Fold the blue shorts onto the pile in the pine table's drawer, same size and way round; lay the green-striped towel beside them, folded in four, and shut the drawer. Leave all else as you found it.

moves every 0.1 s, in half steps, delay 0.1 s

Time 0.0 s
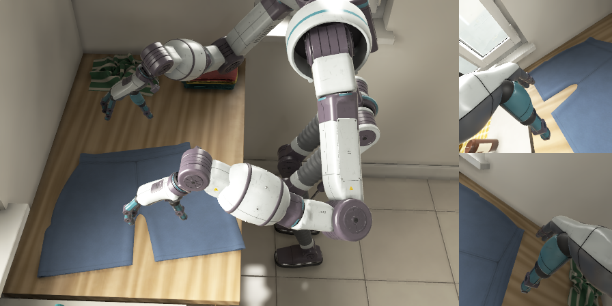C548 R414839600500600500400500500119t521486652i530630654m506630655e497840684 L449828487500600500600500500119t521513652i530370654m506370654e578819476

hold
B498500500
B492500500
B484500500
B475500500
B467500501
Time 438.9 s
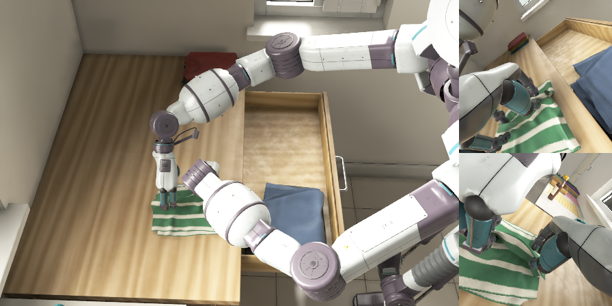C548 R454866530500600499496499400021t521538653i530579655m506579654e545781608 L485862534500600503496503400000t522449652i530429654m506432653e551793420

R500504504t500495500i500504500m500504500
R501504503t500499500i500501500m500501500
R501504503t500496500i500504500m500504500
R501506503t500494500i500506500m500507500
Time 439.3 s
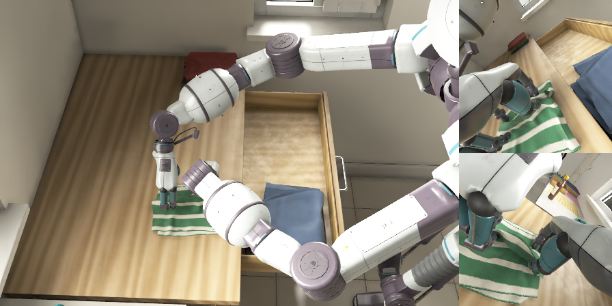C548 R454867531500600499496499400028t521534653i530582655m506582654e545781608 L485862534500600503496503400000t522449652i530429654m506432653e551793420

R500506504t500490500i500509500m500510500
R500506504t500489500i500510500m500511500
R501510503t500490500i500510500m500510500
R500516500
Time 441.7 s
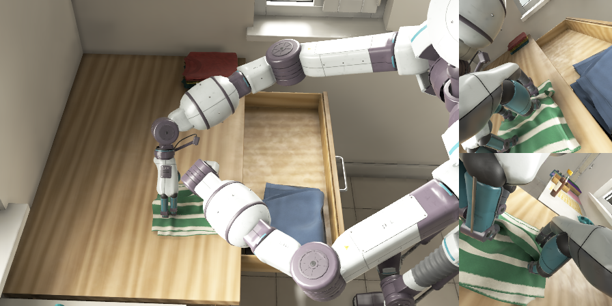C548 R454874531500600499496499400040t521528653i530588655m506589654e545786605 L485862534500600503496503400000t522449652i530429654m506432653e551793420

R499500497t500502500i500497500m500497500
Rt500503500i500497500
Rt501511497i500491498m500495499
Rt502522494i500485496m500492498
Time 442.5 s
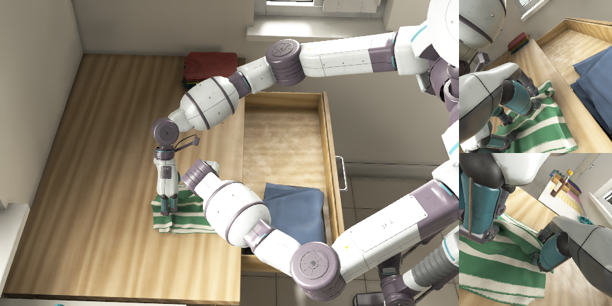C548 R454874530500600499496499400003t523552649i529572652m506577652e545786604 L485862534500600503496503400000t522449652i530429654m506432653e551793420

R499498497
R499496497t501512496i500488497m500495499
R498494499m500494499
R500492500t501515494i499486495m501494498
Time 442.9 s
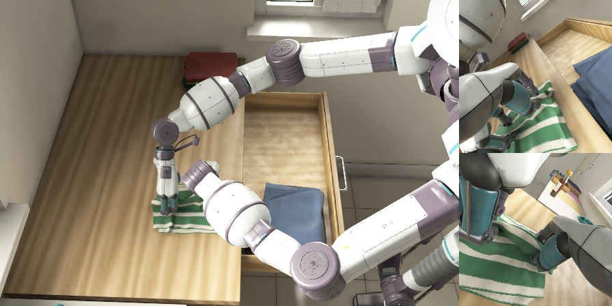C548 R454874530500600499496499400002t523552650i530572653m506575653e545786604 L485862534500600503496503400000t522449652i530429654m506432653e551793420

R500490500t501518493i499484494m501493498
R500490500t502520492i500483494
R500492500t502521491i500482493m500493497
R500492500t502522491i500481493m500492497e498488504
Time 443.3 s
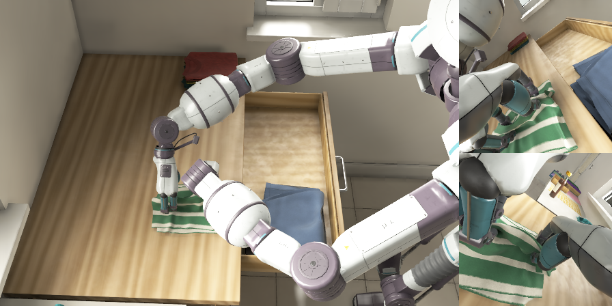C548 R454872530500600499496499400001t523551650i530572654m506573653e545785605 L485862534500600503496503400000t522449652i530429654m506432653e551793420

R500490500t502523490
R500490500m500492497
R502494501t501524490i498480492m500492497
hold
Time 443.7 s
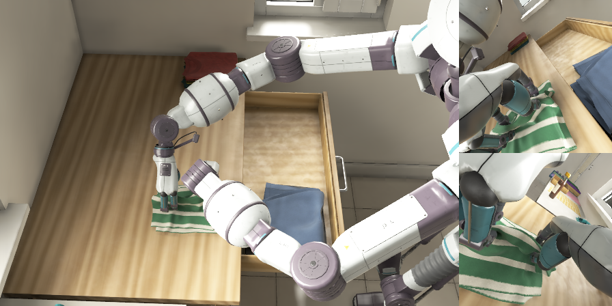C548 R454870530500600499496499400000t524551651i531572654m506572653e545783606 L485862534500600503496503400000t522449652i530429654m506432653e551793420

Rm501491497
Rt502525489i498479491
Rm501491496
Ri499478491
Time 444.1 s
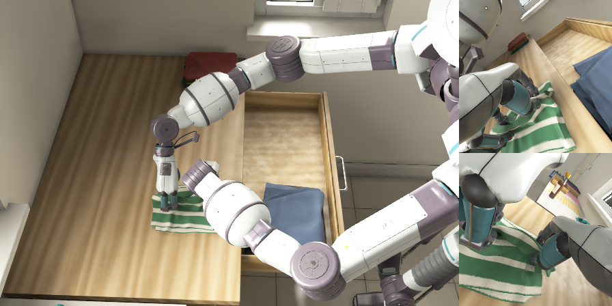C548 R454870530500600499496499400000t523551651i529572654m506572654e545783606 L485862534500600503496503400000t522449652i530429654m506432653e551793420

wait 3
R500494500 L500494500
R499486502 L500486500
R501480503 L501478498
R501478503 L501478498
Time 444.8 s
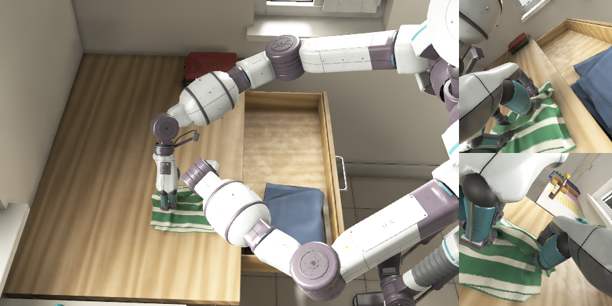C548 R453868530500600499496499400000t522551651i528572654m506571654e545782607 L485860534500600503496503400000t522449652i530429654m506432653e551793420

R503476504 L503476499
R501472503 L500472500
R503472504 L501470498e494480494
R503470504 L501468498
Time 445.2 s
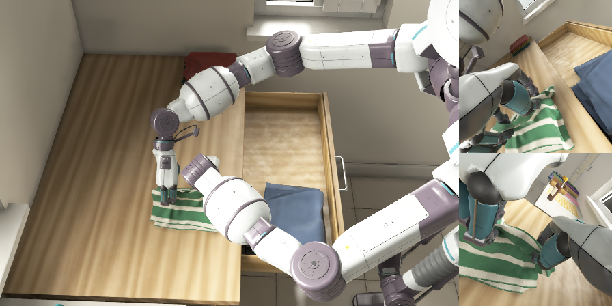C548 R454863531500600499496499400000t522551651i528572654m506571654e545780609 L485855534500600503497503400000t522449652i530429654m506432653e550791419

R503468506 L503466499500502500500
R503466506498500499500 L505466498
R504466505e503478520 L505466498
R503466506498502499500 L504464497
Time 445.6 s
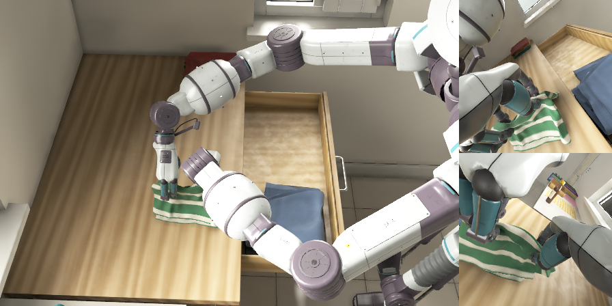C548 R455857532500600498496498400000t522551651i528572654m506571654e546777612 L486848534500600503496503400000t522449652i530429654m506432653e550787418

R506466506 L504464500
R508466507 L504464500
R508466507 L508466502
R507470508m500491496 L508468502501502498500e497480494
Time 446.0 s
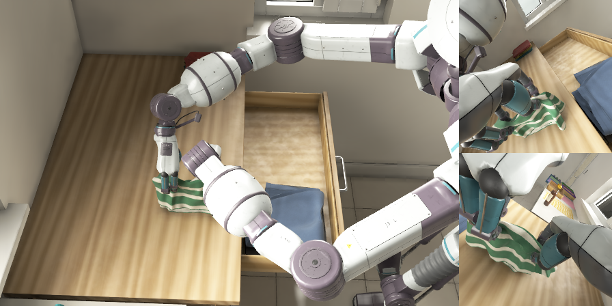C548 R456850533500600498495498400000t522551651i528572654m506571654e546773616 L487841534500600503496503400000t522449652i530429654m506432653e549784416

R506472506 L506470501
R507472504 L504472500
R507476504 L507476499
R507478504 L509478500
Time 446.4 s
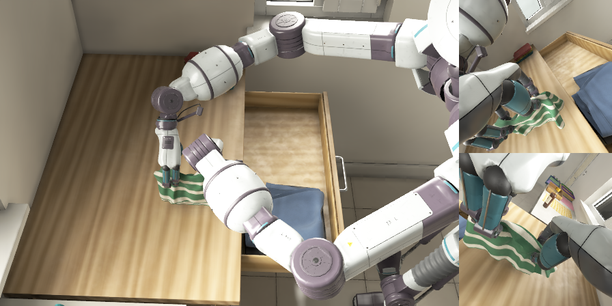C548 R457844534500600498495498400000t522551651i528572654m505571654e547770620 L488835534500600503495503400000t522449652i530429654m506432653e549781415

R506480506 L506480501
R507484504498502499500 L504484500
hold
hold
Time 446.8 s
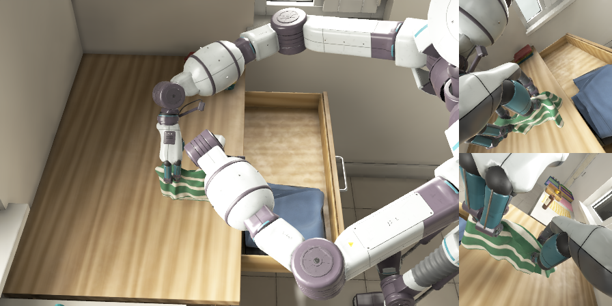C548 R458840535500600497495497400000t522551651i528572654m505571654e548769622 L490831534500600503495503400000t522449652i530429654m506432653e548779414

L500500500
hold
hold
hold
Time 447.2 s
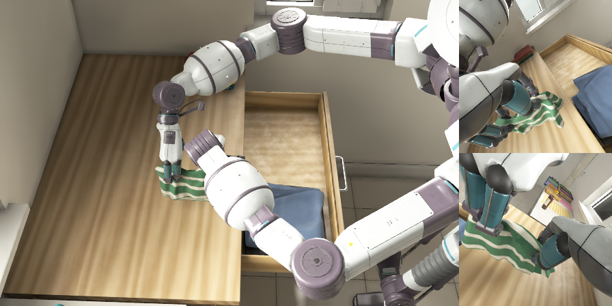C548 R458841535501600497495497400000t522551651i528572654m505571654e548769623 L490831534500600503495503400000t522449652i530429654m506432653e548779414

hold
hold
hold
hold
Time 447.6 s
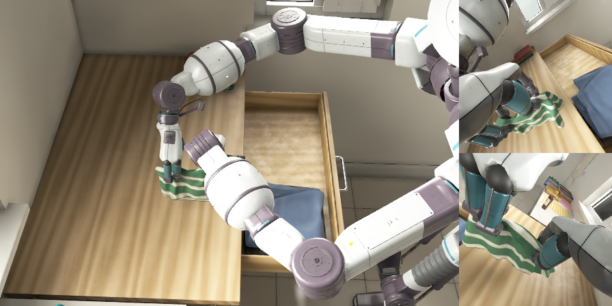C548 R458840535501600497495497400000t522551651i528572654m505571654e548769623 L490831534500600503495503400000t522449652i530429654m506432653e548779414

hold
R510500508502500501500e504490514 L510500508
R519500515e511488526 L521502516
R529498523502500501500 L529502523502500501500
R532498525502500501500 L532500525
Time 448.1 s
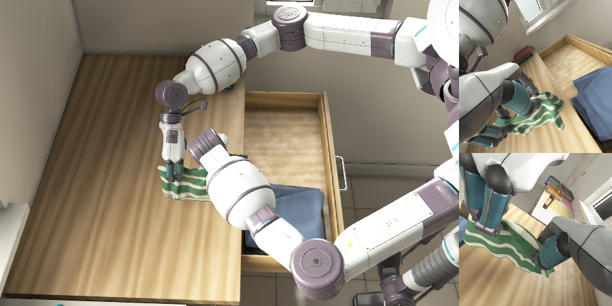C548 R461841537500600498494498400000t522551651i528572654m505571654e549767625 L492831536500600503495503400000t522449652i530429654m506432653e548780414

R535498528503500499500 L536500527503500499500
R537500527503500499500 L537502527503502499500e502504501
R538500530503500499500 L538504530504502500500e501504503
R542500532503500499500 L542504532504500500500
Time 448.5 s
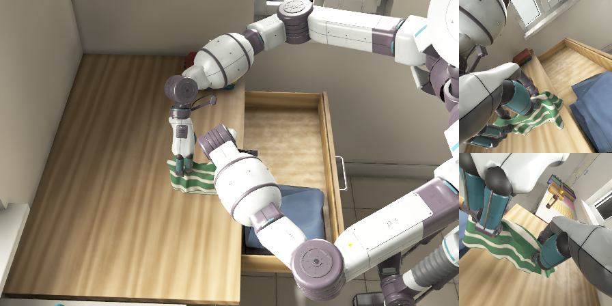C548 R468841542500600500494500400000t522551651i528572654m505571654e553766633 L499832541500600505494505400000t522449652i530429654m506432653e549781414

R544500536504500497500 L546504537505500498500
R548502538505500498500 L548502538
R549500539e534484546 L549502539505500498500
R551500540503500499500 L550502541
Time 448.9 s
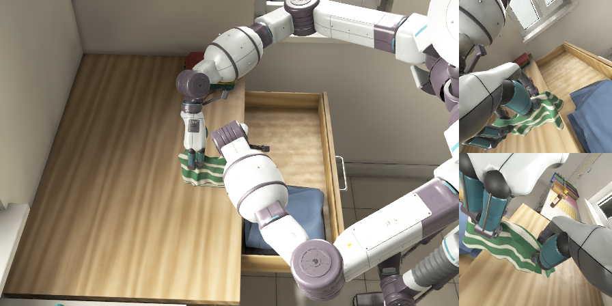C548 R477841550500600503494503400000t522551651i528572654m505571654e560765642 L508832549500600508494508400000t523449652i530429654m506432653e549783415

R552500542505500498500 L554504543504500500500
R554500543505500498500 L555502546504502500500
R555500546505500498500 L555502544505502498500e498510517
R555500549 L555502546505500498500e497508519
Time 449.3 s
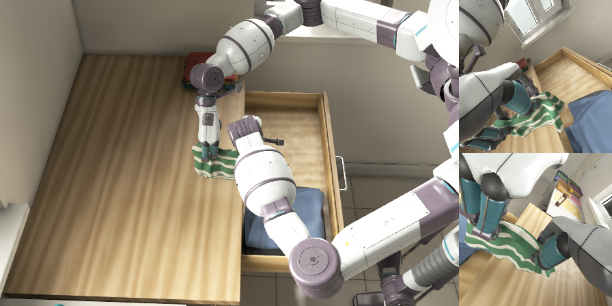C548 R488840558500600506494506400000t522551651i528572654m505571654e567762651 L519833558501599511494511401000t523449652i530429654m506432653e549785418

R557500550504500497500 L557502550507500499500e496512520
R557500550505500498500 L559504551e497518526
R557500550505500498500 L559504551504500500500e497520530
R556496552504500500500 L555500553506500501500e496518532
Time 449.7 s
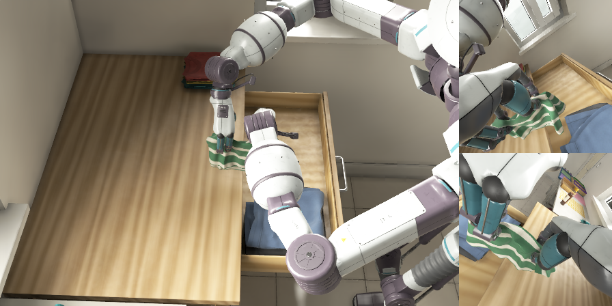C548 R499841569500600510494510401000t522551651i528572654m505571654e577760661 L530833568501599514494514401000t523449652i530429654m506432653e548788422

R557504554505502498500 L555506553507502499500
R554506555505500498500 L553508552505502498500
R551506553505500498500e551486532 L552508554505500498500
R550510555505500498500e552486531 L550510555504500500500
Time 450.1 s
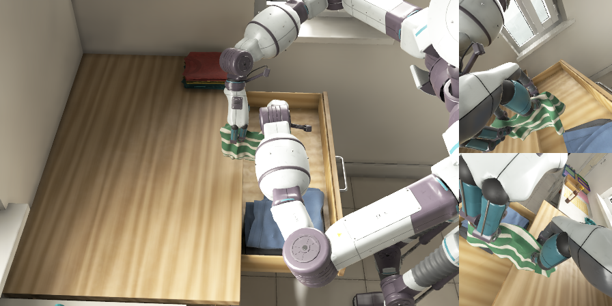C548 R510841580500599513494513401000t522551651i528572654m505571654e589758669 L541834579501598518494518402000t523449652i530429654m506432653e547792429

R545512555505500498500e549490527 L547510556504500500500
R544514556505500498500e550496525 L544512556504500500500
R540516556e548494524 L541516554507500499500
R538516555504500497500 L538518555
